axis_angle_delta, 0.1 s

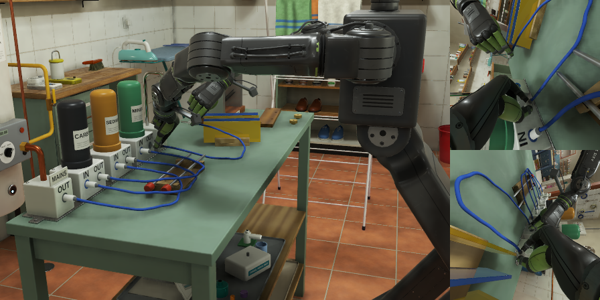R 581 -206 83, 58 0 -81, 1 100 0, 2, tips 15 35 124, 16 60 125, 6 45 63, -10 43 56, -22 42 51. L 634 -47 51, 50 -1 -87, 2 100 -1, 1, tips 16 -35 124, 16 -57 126, 7 -45 63, -10 -43 56, -22 -41 51. Base. Camera -14 1267 474, 30 -91 -29, -95 -32 -1

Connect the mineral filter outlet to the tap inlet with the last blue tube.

right position: 0.0 0.0 0.0; gripper: 0.0; thumb: 0.1 0.9 -0.2; index: 0.1 -0.8 -0.3; middle: 0.0 0.0 0.0; ring: 0.0 0.0 0.0; little: 0.1 -0.1 0.0
left position: 0.1 0.1 0.0; rotation: -0.11 -0.87 0.49 0.2; gripper: 0.0; thumb: 0.0 -0.6 -0.2; index: 0.1 0.6 -0.2; middle: 0.0 0.0 0.0; ring: 0.0 0.0 0.0; little: 0.1 0.0 0.0
base: 0.0 0.0 0.0
